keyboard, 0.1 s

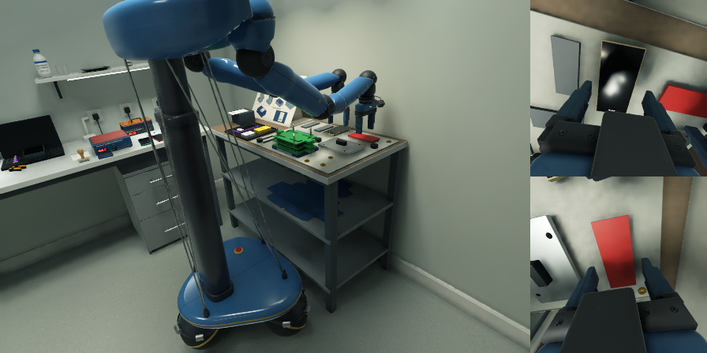R 424 454 1333, 0 100 0, 81 0 58, 74. L 330 454 1472, 0 100 -1, 63 0 -77, 86. Base. Camera 1296, -4 44 90, 100 10 0

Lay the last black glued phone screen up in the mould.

R> d1 f2 L> a1 f2
